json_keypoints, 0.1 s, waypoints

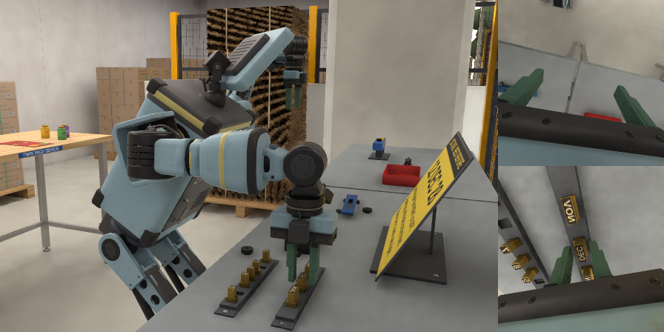R 554 -540 36, 1 0 -100, 100 -1 1, 27. L 303 309 289, 0 0 -100, 0 100 0, 110. Base. Camera 728 -1296 393, -34 92 -20, 94 35 1
{"right": {"points": [553.4, -539.6, 155.8, 530.6, -539.7, 35.6, 577.5, -540.3, 35.9]}, "left": {"points": [302.5, 308.7, 408.8, 302.5, 373.7, 288.8, 302.5, 243.7, 288.8]}, "base": [0.0, 0.0, 0.000]}

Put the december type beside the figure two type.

{"right": {"points": [553.8, -539.7, 156.9, 540.6, -539.5, 36.8, 567.6, -539.8, 36.9]}, "left": {"points": [302.5, 308.7, 408.8, 302.5, 373.6, 288.8, 302.6, 243.6, 288.8]}, "base": [-0.1, 0.3, 0.000]}
